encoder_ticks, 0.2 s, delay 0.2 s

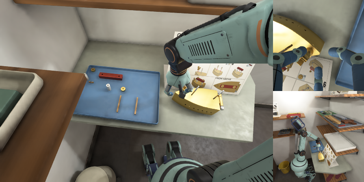R joints -7 -3 127 -21 49 -32, 322 -24 114, 0 -25 -97, 60 77 -20, 49, tips 0 -35 148, 27 16 146, -27 15 147. Torso joints 162. Base. Head -7 59. Camera 48 202 597, 51 -6 -86, -11 -99 0
1971,2015,3488,1813,2606,1683,49,0,-35,148,27,16,146,-27,15,147,162,0,0,2048,1974,2719

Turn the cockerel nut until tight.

1961,2047,3444,1817,2619,1687,45,0,-29,146,27,16,146,-26,14,146,162,0,0,2048,1974,2718
